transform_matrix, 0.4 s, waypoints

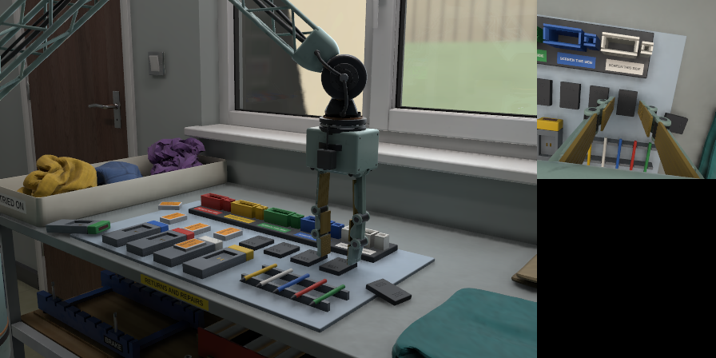R 512 -741 53, 0 0 -100, 0 -100 0, 60. Base. Camera -403 -1354 439, 73 64 -22, 66 -75 0
matrix: 1.000 0.005 -0.004 0.512 0.005 -1.000 0.001 -0.741 -0.004 -0.001 -1.000 0.053; gripper: 0.060
base: 0.000 0.000 0.000

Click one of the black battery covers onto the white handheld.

matrix: 1.000 0.014 -0.003 0.513 0.014 -1.000 -0.001 -0.741 -0.003 0.001 -1.000 0.035
